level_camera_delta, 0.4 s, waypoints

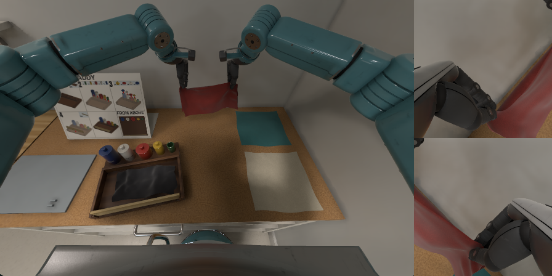R 93 293 496, -1 100 0, -14 -1 99, 0, tips 15 33 124, 20 46 124, 4 43 124. L -90 292 497, 0 100 0, -15 0 -99, 0, tips 16 -36 124, 22 -46 124, 6 -44 124. Base. Head 0 52. Camera 1359, 0 79 62, 100 0 0

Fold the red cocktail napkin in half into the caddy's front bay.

R500500500t502520493i500487494m501497498 L500500500t501481492i497514493m499504498 B467529500 E499500
